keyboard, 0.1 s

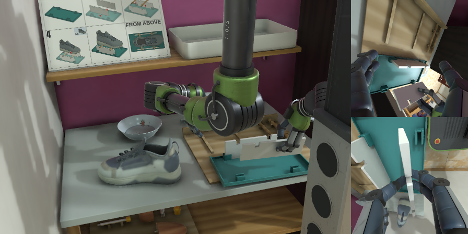R 298 588 1015, -34 93 13, 16 20 -97, 2, tips 0 -12 145, 12 7 147, -12 8 146. L 90 541 1142, 53 78 34, 68 -63 37, 116, tips 0 67 145, 12 -66 147, -12 -66 147. Base. Camera 1458, -2 42 91, 100 5 0

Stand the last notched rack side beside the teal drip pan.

R> x2 L> x1
